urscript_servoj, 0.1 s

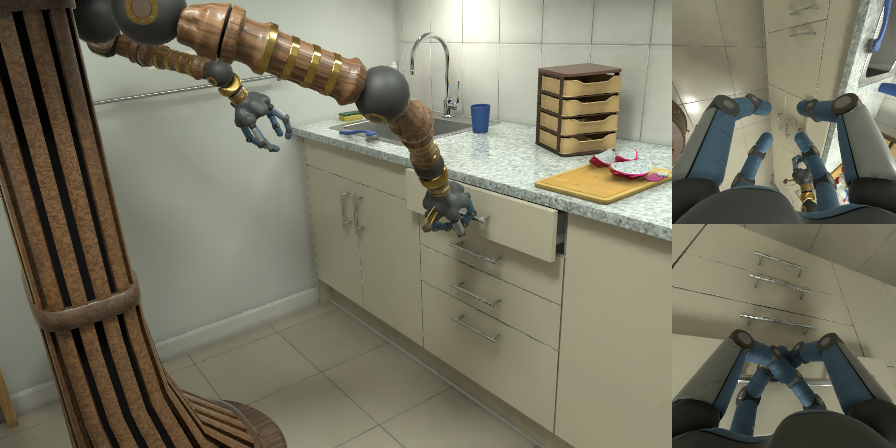R joints 27 67 -117 61 52 -29 0, 887 -146 768, 52 17 -84, 34 86 39, 0, tips 0 4 131, 0 6 151, -13 5 151, 4 -9 152. L joints 82 84 -117 137 31 -61 -63, 580 358 1019, 57 0 -82, 58 71 41, 57, tips 0 39 179, 38 0 179, 0 -39 179, -38 0 179. Torso joints 455. Base. Camera -214 -1323 1413, 47 81 -35, 84 -53 -8
servoj([0.4744, 1.1696, -2.0359, 1.0622, 0.9142, -0.4975, 0.0072]) # right
rq_move(255) # right
set_thumb([0.000, 0.004, 0.131]) # right
set_index([0.000, 0.006, 0.151]) # right
set_middle([-0.013, 0.005, 0.151]) # right
set_ring([0.004, -0.009, 0.152]) # right
servoj([1.4366, 1.4705, -2.0481, 2.3838, 0.5445, -1.0649, -1.0992]) # left
rq_move(180) # left
set_thumb([0.000, 0.039, 0.179]) # left
set_index([0.038, 0.000, 0.179]) # left
set_middle([0.000, -0.039, 0.179]) # left
set_ring([-0.038, 0.000, 0.179]) # left
set_torso([0.455])
set_base([0.000, 0.000, 0.0000])

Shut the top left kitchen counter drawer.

servoj([0.4553, 1.1724, -2.0344, 1.0242, 0.9683, -0.4888, -0.0337]) # right
rq_move(234) # right
set_thumb([0.000, -0.010, 0.157]) # right
set_index([0.015, -0.002, 0.028]) # right
set_middle([-0.018, 0.034, 0.022]) # right
set_ring([-0.034, -0.008, 0.022]) # right
servoj([1.4360, 1.4704, -2.0480, 2.3830, 0.5450, -1.0646, -1.0994]) # left
set_base([0.000, 0.000, 0.0002])
